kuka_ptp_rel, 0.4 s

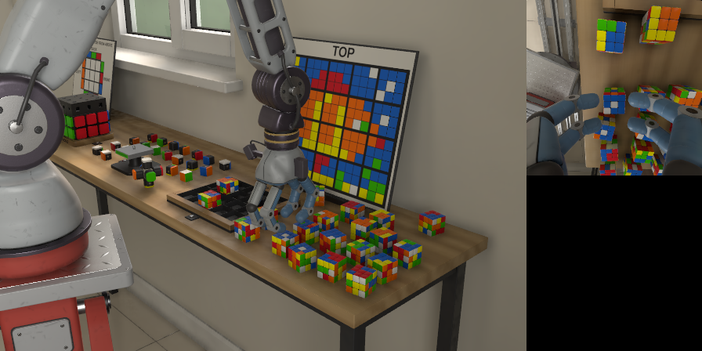R joints 81 33 129 0 18 -18, 346 -416 834, 0 -1 -100, 45 -89 1, 35, tips 18 -25 130, 18 25 131, -18 25 130, -18 -25 131. Torso joints 415. Base. Camera -568 -62 1286, 89 -31 -34, -34 -94 -2

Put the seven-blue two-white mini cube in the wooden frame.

PTP_REL {A1 0.47, A2 0.14, A3 -0.06, A4 1.08, A5 -0.04, A6 -0.77}
GRIP(34.3)
